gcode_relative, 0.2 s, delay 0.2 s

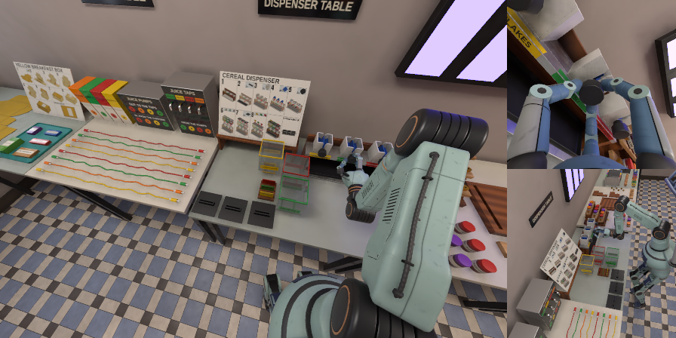R 490 -273 130, 95 -30 -1, -26 -83 50, 30, tips 0 -24 145, 20 12 145, -19 10 146. Base. Camera 45 205 721, 58 -4 -81, -7 -100 0

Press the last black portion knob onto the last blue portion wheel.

G91 G1 X4.5 Y-1.3 Z-0.1 A0.0 B0.0 C0.0 S15.4
